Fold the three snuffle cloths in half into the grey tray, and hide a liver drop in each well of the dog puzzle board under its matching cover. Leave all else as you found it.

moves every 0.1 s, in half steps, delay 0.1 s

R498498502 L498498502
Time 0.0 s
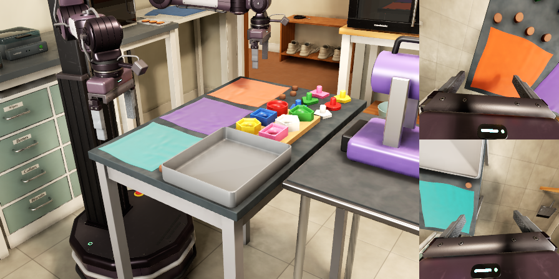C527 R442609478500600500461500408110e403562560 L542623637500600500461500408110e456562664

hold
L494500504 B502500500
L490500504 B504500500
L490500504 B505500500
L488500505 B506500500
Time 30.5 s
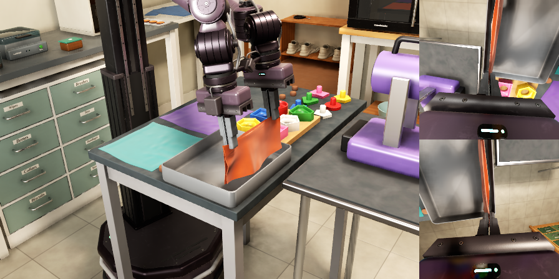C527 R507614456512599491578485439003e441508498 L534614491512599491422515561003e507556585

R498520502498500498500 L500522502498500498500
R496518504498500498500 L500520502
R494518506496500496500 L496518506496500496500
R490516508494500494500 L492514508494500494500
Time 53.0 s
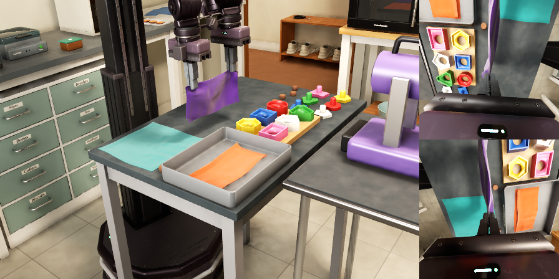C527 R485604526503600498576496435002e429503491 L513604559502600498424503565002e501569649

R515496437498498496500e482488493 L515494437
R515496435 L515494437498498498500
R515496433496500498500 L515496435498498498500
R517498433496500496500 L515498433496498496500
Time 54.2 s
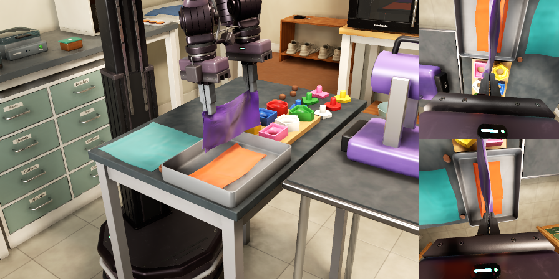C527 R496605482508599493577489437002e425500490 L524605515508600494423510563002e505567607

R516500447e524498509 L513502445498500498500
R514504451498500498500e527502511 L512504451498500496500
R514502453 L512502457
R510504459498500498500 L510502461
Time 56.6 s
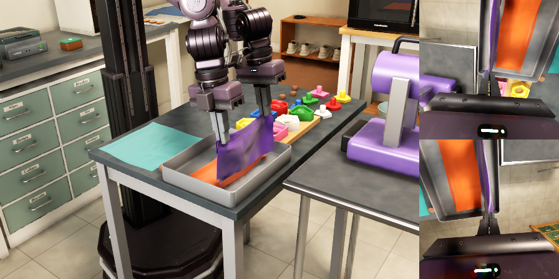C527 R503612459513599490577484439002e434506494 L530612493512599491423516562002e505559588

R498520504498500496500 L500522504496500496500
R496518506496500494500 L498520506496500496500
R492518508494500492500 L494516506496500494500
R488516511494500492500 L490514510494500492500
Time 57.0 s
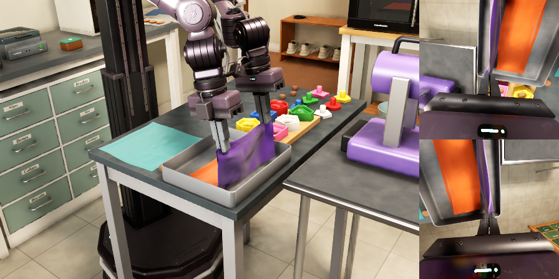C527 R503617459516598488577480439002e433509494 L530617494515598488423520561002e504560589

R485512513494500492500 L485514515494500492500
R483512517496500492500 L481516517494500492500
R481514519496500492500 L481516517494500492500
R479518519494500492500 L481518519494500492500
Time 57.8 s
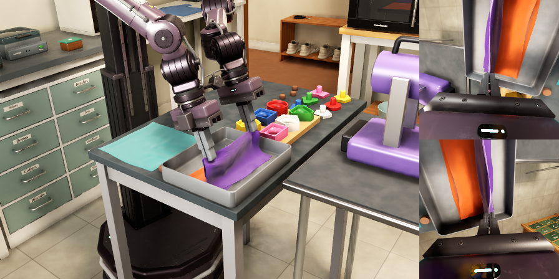C527 R495626466527594480574466441002e418513490 L521626500527594479426534559002e504566601

R475522521492500490500 L475522523494500490500
R477522521494500492500 L479522521494500492500
R479520519496500494500 L479522519494500494500
R479522519494500494500 L479522519494500494500
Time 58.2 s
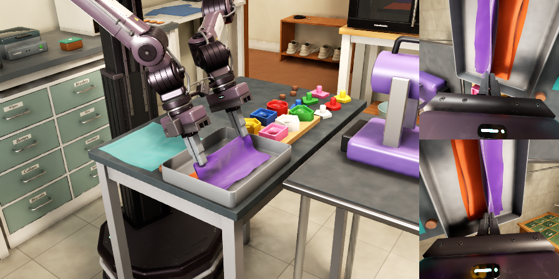C527 R489631470532591475571459443002e412515489 L516631504533591475429541557002e504568606

R479520519494500492500 L479520519496500494500
R477520519496500492500e470526505 L479520519496500494500e490502506
R479518519496500494500e472528507 L481520519494500494500
R479518517494500494500 L479518519494500492500
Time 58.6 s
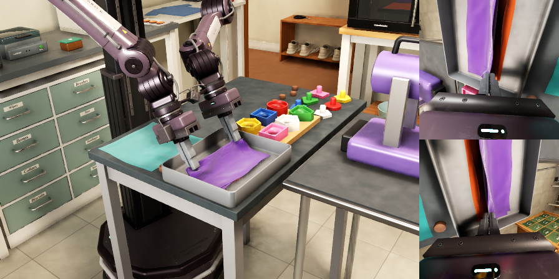C527 R484636474537589472569454445002e406518490 L511636508537589471431547555002e504569609

R483516517494500494500 L483516517496500494500
R490510510496500496500 L490510510498500496500
L498502506
R500498502
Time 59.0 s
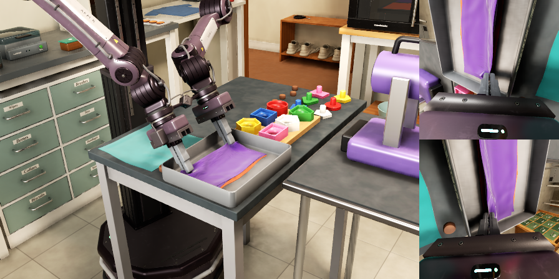C527 R481639476540586469568450446002e403522491 L508639510540586469433551554002e503569611

hold
R500498502500500500510 L500498502500500500510
R500498504500500500507 L500498502500500500507
R500496504500500500514 L500498502500500502514
L500496502
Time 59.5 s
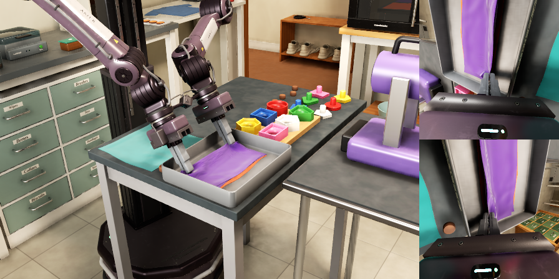C527 R481639476540586469568450446002e403522491 L508639510540586469433550554002e503569611

R502494502500500500522 L500496502500500500522
L500496502
R500494504 L500494504
R498494504 L498494504
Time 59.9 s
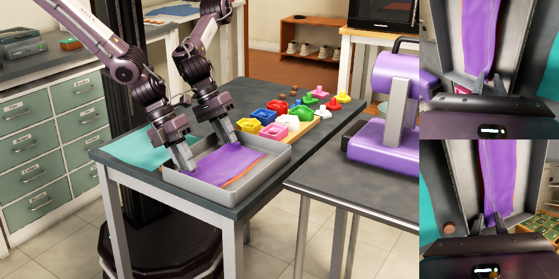C527 R482639476540587469568450446024e402521491 L508639510539587469432550554024e503569611

R498494504 L498494504
R496490504500500502500 L496490506500500502500
R494486506500500504503 L494486508500500504503
R492482508 L492484508
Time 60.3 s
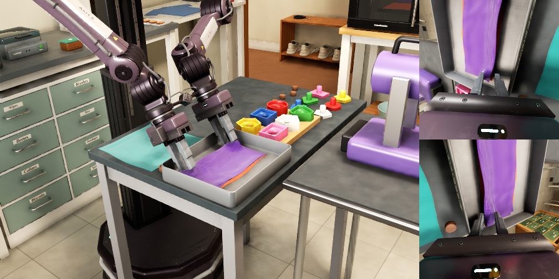C527 R481637477539587470568450446024e402520490 L508637511539587469432550554024e504569611

R490480510502500502504 L490480508502500502504
R488478511502500502500 L490478510502500502500
R488476511502500502503 L488476511502500504503
R487478515504500506500 L487476515504500506500
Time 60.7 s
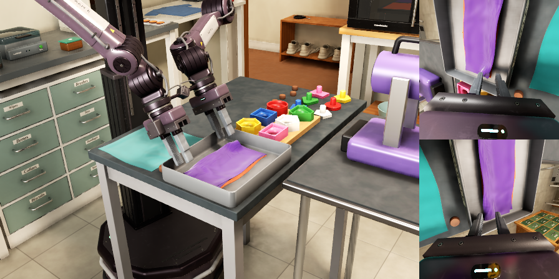C527 R479633478537588470569452445028e399518490 L506633512537588470431547555028e505569612

R485476515506500510503 L485476517506500508503
R483474517509500512500 L483476517508500510500
R479474519509500512503e498476494 L481474517509500512503
R477474519509500512500 L479472519509500512500
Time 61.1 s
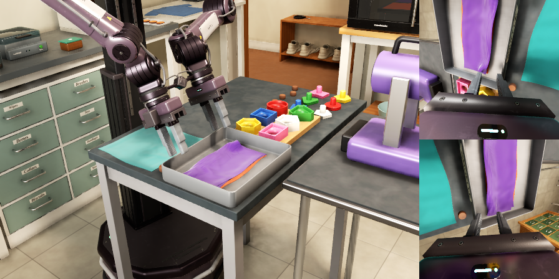C527 R475628481532591475572459443034e396514489 L502628515532591475429541557034e506569613

R477472521509500512503 L477472521509500512503
R475470523509500512500 L475470523508500510500
R477470521508500510500 L475470523508500510500
R485482515 L485482515
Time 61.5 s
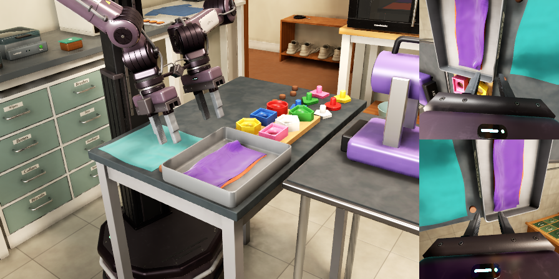C527 R470622485524595481575469441040e394509488 L497622519524595481426531559040e506570614

R494492506
R498498502500500502500 L500498502
hold
hold
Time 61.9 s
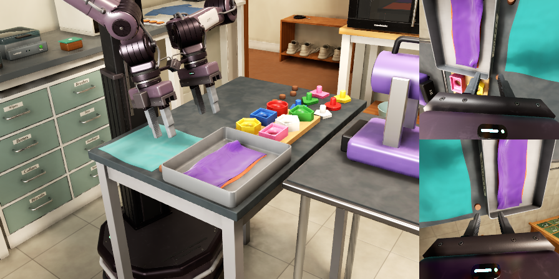C527 R468620487522596483575473440040e393508488 L495620521522596483425528560040e507569614

hold
hold
R502498506
hold
hold
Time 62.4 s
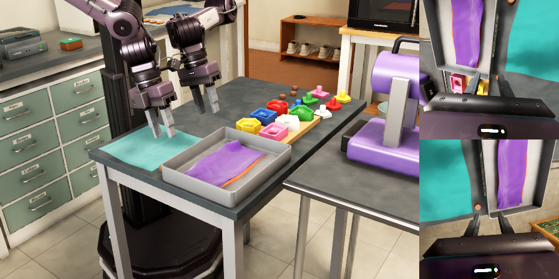C527 R468620487522596483575473440040e393508488 L495620521522596483425528560040e507569614

hold
R479506519502500504503 L479506517502500504503
R458512534506502508505 L457512532506500508505
R448514539506502508500 L450512538508502510500
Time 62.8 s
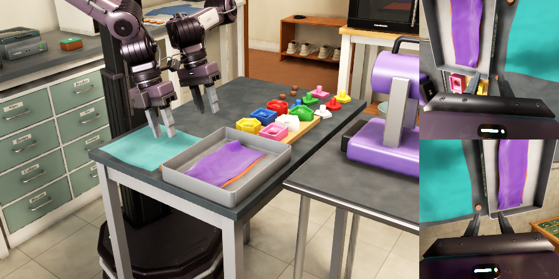C527 R467621488520597484576474440040e393508488 L494621522520597483425526560040e506570615

R450514536506502508507e488500503 L454514538506502510508
R456516534506502510500 L458516534506500508500
R461516530506502510503 L461518532506500508500
R463518528506502510500 L465518528508502510500
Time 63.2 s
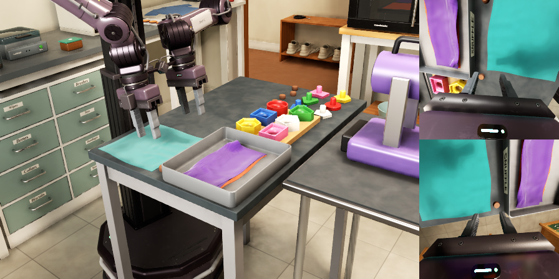C527 R456624496514598489576482438047e389509489 L483624530514598489424518562048e503571618

R465518528506502508500 L465518526508502510500
R465520528506500508500 L467520526506500508500
R467520526504500506500 L469522525504500506503
R469522525504500506500 L469522525502500506500
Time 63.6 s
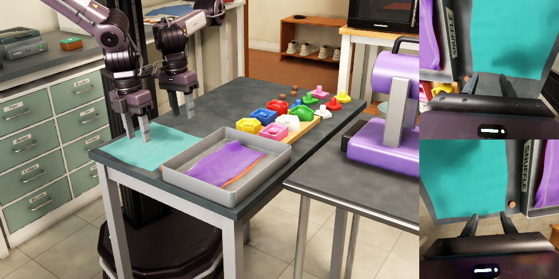C527 R448629502508600494576490436050e388511489 L475629535507600495423509563048e497572621

R471524523504500506500e488522507 L471524523502500506500
R473526521504500506500e490526508 L475526521504500506500
R475526517504500506500e498516504 L479526519504500506500
R485524513504500504500 L485524515504500506500
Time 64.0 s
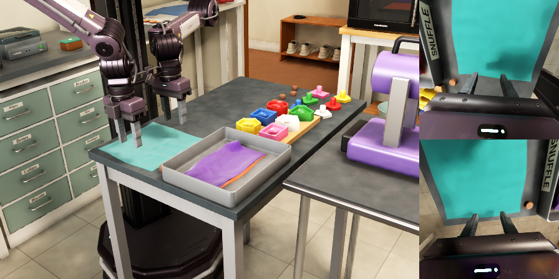C527 R441634507503600497577496436050e385515491 L469634540503600497423504563051e492572625

R491522512504500504500 L490522508504500504500
R496522506502500504500 L494522506
R500522504 L498522504
R500518502 L500520504
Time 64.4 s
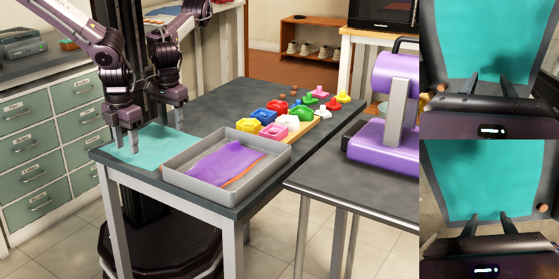C527 R439640508500600500577500436050e387518491 L466640542500600501423500564051e487572626

R500516502 L500516504
R500512502 L500512502
R500508502 L500510502
R500506502 L500506502e486498497
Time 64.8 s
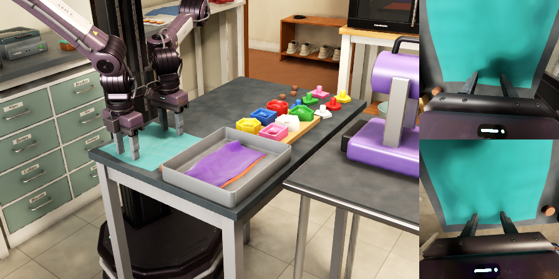C527 R439644508500600500577500436050e389520492 L466644542500600500423500564051e485572626

R500506502 L500504502498500502497
hold
hold
L500506502502500500509
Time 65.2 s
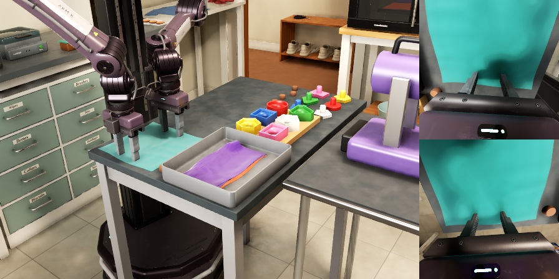C527 R439644508500600500577500436050e389520492 L466644542500600499423500563051e483571626

hold
hold
hold
hold
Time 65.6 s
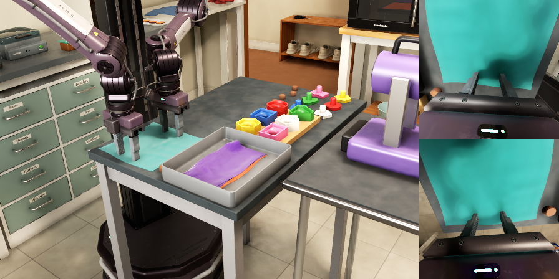C527 R439644508500600500577500436050e389520492 L466644542500600500423500563049e483571625

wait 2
R500506502500500500494 L500504502500502500495
hold
L500506502500500502494
hold
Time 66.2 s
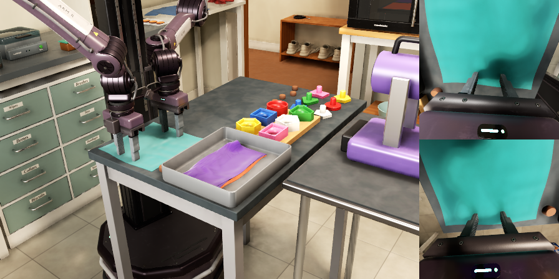C527 R439644508500600500577500436050e390520492 L466644542500600500423500564049e483572625

hold
hold
R498506502500500500493 L500506504500500500494
hold
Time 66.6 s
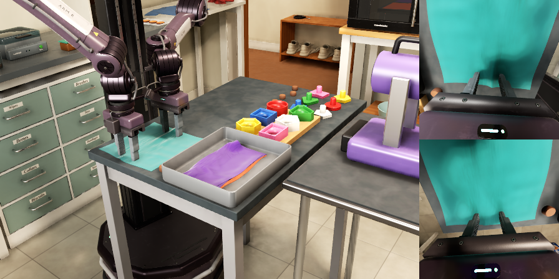C527 R439644508500600500577500436045e390520492 L466644542500600500423500563044e483571625

L500504504500500500497
hold
R498506502500500500492 L502506504500500500495
hold
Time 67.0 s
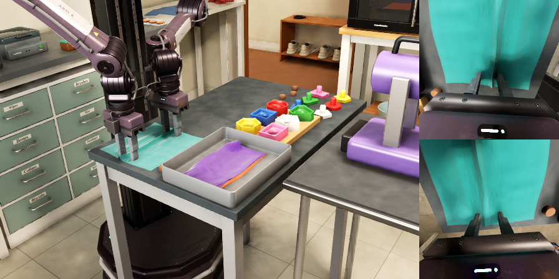C527 R439644508500600500577500436039e390520492 L466644542500600500423500563036e483572625

hold
hold
R498506502500500500493 L502504504500500500493
hold
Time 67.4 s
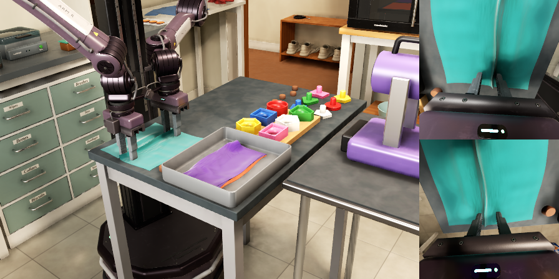C527 R439644508500600500577500436026e390520492 L466644542500600500423500563026e483571625

hold
hold
R498506502500500500493 L502506504500500500494
hold
L502506504500500500497
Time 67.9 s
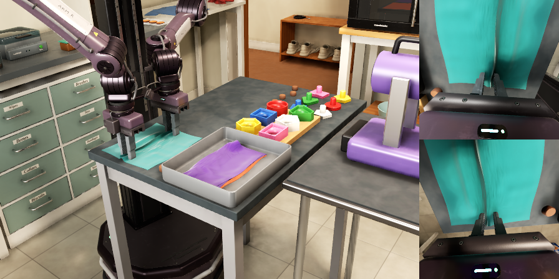C527 R439644508500600500577500436020e389520492 L466644542500600500423500563020e483571626

hold
R500506502500500500493 L502506504500500500495
hold
hold
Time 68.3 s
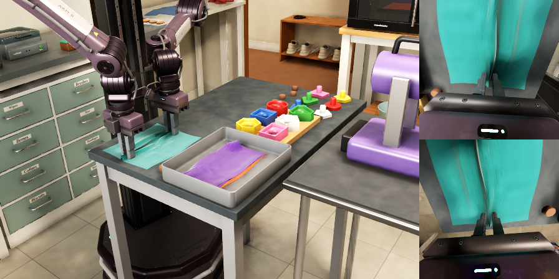C527 R439644508500600500577500436013e390520492 L466644542500600500423500563013e483571626

hold
R500506502500500500493 L502506504502500500493
R500506502500500500493 L502506504502500500493
hold
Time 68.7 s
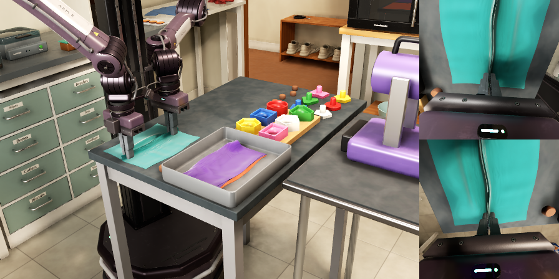C527 R439644508500600500577500436004e390520492 L466644542500600500423500563004e483571625

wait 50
Le510502506
hold
Le516502507
R498500502 L500500504
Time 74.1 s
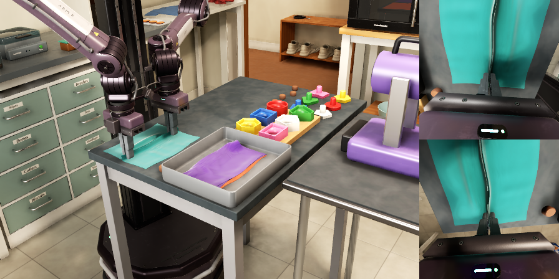C527 R439644508500600500577500436004e390521492 L466644542500600500423500564004e485572626

R498484502 L500484504
R500466502 L500466506
R500458502500498498500 L500456506
R500458504 L500458506
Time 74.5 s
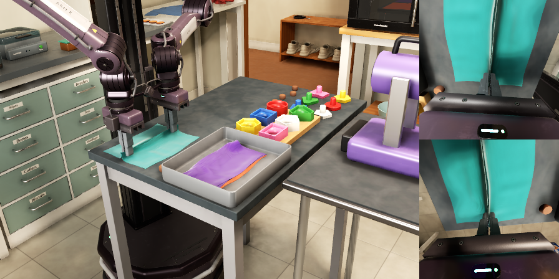C527 R439641508500600500577500436004e388519491 L466641542500600500423500563004e488572627

R500458504 L500460504
R502460500e494476496 L502460502500498500500
R502462500500498502500 L502462502
R502462500 L500462502
